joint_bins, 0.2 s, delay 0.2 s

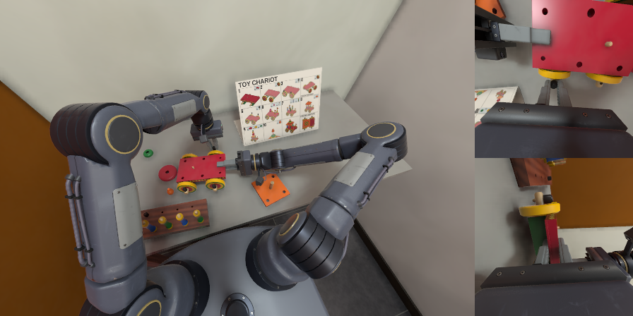R joints 57 59 44 120 49 33 -62, 414 -68 76, 25 96 -14, 4 14 99, 17. L joints -34 53 -8 74 -3 61 16, 503 -63 94, -5 -14 -99, 24 96 -15, 13. Torso joints 487. Base. Camera 42 -23 669, 54 -17 -82, -29 -96 0

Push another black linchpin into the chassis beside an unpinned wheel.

128 128 128 128 128 128 128 17 128 130 128 129 128 126 128 0 128 128 128 128
